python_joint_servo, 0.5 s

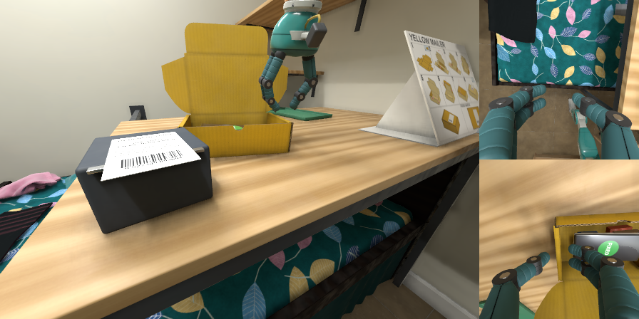R joints 90 85 -55 118 -92 90 161, 485 -296 945, 20 -6 -98, 28 96 -1, 28, tips 0 -23 145, 12 22 147, -12 22 146. L joints 118 101 -85 124 -80 81 -40, 437 321 984, 18 0 -98, 1 -100 0, 39, tips 0 29 145, 12 -28 146, -12 -28 146. Torso joints 414. Base. Head -26 24. Camera 183 -40 979, 82 -40 -41, -44 -90 0
right.servo_j([1.569, 1.487, -0.968, 2.055, -1.614, 1.567, 2.812])
right.gripper.move(0.028)
right.move_thumb(0.000, -0.023, 0.145)
right.move_index(0.012, 0.022, 0.147)
right.move_middle(-0.012, 0.022, 0.146)
left.servo_j([2.067, 1.757, -1.477, 2.172, -1.393, 1.407, -0.696])
left.gripper.move(0.039)
left.move_thumb(0.000, 0.029, 0.145)
left.move_index(0.012, -0.028, 0.146)
left.move_middle(-0.012, -0.028, 0.146)
torso.move(0.414)
base.move(0.000, 0.000, 0.000)
head.move(-0.453, 0.420)

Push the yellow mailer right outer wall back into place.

right.servo_j([1.610, 1.366, -0.978, 1.992, -1.643, 1.600, 2.788])
left.gripper.move(0.040)
base.move(0.000, 0.000, -0.062)
head.move(-0.454, 0.422)
